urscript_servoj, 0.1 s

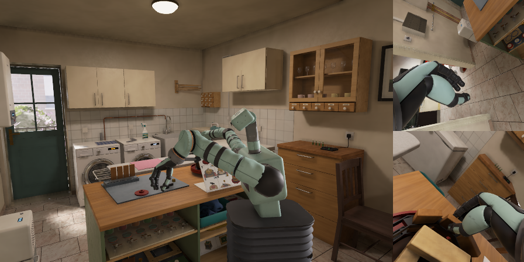R joints 11 114 -46 48 126 -90 128, 186 -848 1017, 7 -8 -99, -81 -58 -1, 8, tips 12 27 105, 17 47 106, 3 48 106. L joints 81 100 -43 106 119 -85 18, 502 378 1170, 20 30 -93, -84 54 -1, 15, tips 13 -26 105, 17 -54 105, 4 -53 105. Torso joints 218. Base. Camera 399 1197 1474, -4 -99 -12, -100 4 -1
servoj([0.1981, 1.9832, -0.8041, 0.8367, 2.2021, -1.5667, 2.2267]) # right
rq_move(231) # right
set_thumb([0.012, 0.027, 0.105]) # right
set_index([0.017, 0.047, 0.106]) # right
set_middle([0.003, 0.048, 0.106]) # right
servoj([1.4107, 1.7398, -0.7536, 1.8559, 2.0736, -1.4817, 0.3205]) # left
rq_move(208) # left
set_thumb([0.013, -0.026, 0.105]) # left
set_index([0.017, -0.054, 0.105]) # left
set_middle([0.004, -0.053, 0.105]) # left
set_torso([0.218])
set_base([0.000, 0.000, 0.0000])

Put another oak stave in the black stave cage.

servoj([0.1979, 1.9817, -0.8043, 0.8357, 2.2023, -1.5654, 2.2260]) # right
rq_move(255) # right
set_thumb([0.014, 0.033, 0.103]) # right
set_index([0.017, 0.042, 0.104]) # right
set_middle([0.003, 0.046, 0.105]) # right
set_thumb([0.013, -0.025, 0.104]) # left
set_base([0.000, 0.000, -0.0004])
